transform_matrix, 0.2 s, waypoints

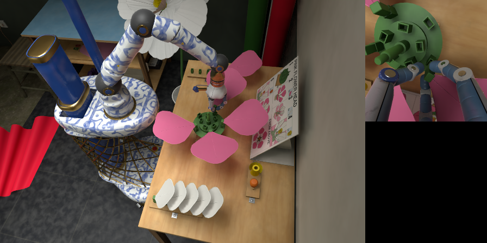R 508 64 903, -6 -14 -99, 29 94 -15, 12, tips 0 -12 147, 14 7 148, -13 7 147. Base. Camera 635 -702 1933, -21 53 -82, 97 21 -11
matrix: -0.954 0.293 -0.064 0.508 0.299 0.945 -0.135 0.064 0.021 -0.148 -0.989 0.903; gripper: 0.012; thumb: 0.000 -0.012 0.147; index: 0.014 0.007 0.148; middle: -0.013 0.007 0.147
base: 0.000 0.000 0.000

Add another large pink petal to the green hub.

matrix: -0.954 0.293 -0.063 0.508 0.299 0.945 -0.135 0.064 0.020 -0.147 -0.989 0.897; gripper: 0.000; thumb: 0.000 -0.013 0.147; index: 0.002 0.005 0.143; middle: 0.000 0.004 0.142
